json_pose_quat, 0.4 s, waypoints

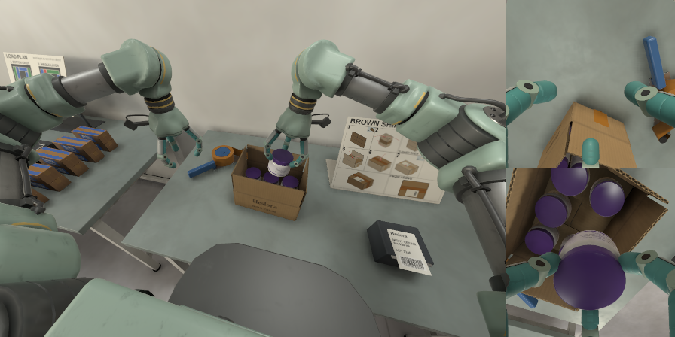R 498 30 256, -4 14 -99, -100 5 5, 59, tips 0 -39 146, 33 18 146, -32 18 146. L 431 330 253, 1 0 -100, 55 84 0, 70, tips 0 43 147, 38 -21 146, -37 -21 146. Base. Head 14 45. Camera 105 22 591, 68 17 -71, 25 -97 0
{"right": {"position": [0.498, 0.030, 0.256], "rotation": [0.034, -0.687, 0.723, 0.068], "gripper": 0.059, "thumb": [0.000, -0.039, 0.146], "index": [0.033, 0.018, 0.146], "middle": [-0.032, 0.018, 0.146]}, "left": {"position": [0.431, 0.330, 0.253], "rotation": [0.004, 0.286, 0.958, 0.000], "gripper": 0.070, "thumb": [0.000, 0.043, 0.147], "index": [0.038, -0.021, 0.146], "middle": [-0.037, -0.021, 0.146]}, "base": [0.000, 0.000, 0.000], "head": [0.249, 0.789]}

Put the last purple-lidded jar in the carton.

{"right": {"position": [0.492, 0.046, 0.136], "rotation": [0.034, -0.696, 0.714, 0.072], "gripper": 0.044, "thumb": [0.000, -0.031, 0.144], "index": [0.023, 0.013, 0.144], "middle": [-0.022, 0.012, 0.143]}, "left": {"position": [0.431, 0.329, 0.253], "thumb": [0.000, 0.044, 0.147], "index": [0.038, -0.021, 0.147]}}
